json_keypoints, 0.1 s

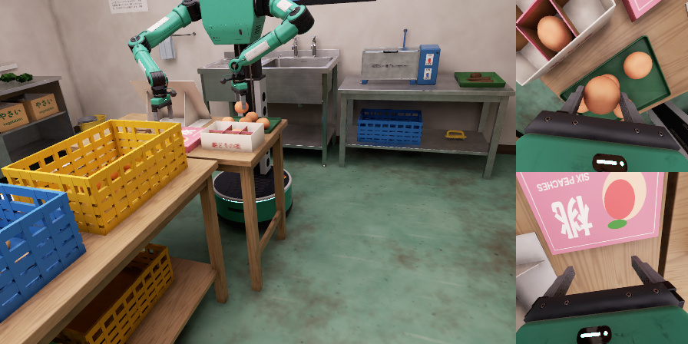R 632 -182 910, 0 -1 -100, 100 1 0, 110. L 432 163 941, 0 0 -100, -70 -71 0, 67. Base. Camera 2125 919 1435, -84 -34 -43, -35 94 -7
{"right": {"points": [631.5, -181.3, 1030.4, 567.2, -182.5, 910.2, 696.8, -181.6, 910.7]}, "left": {"points": [432.2, 163.4, 1061.3, 401.5, 132.0, 941.5, 462.5, 194.1, 941.1]}, "base": [0.0, 0.0, 0.000]}

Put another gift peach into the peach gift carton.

{"right": {"points": [631.5, -181.4, 1030.2, 567.0, -182.7, 909.9, 697.0, -181.7, 910.5]}, "left": {"points": [475.1, 197.9, 1061.4, 446.1, 168.0, 941.4, 504.2, 227.3, 941.4]}}
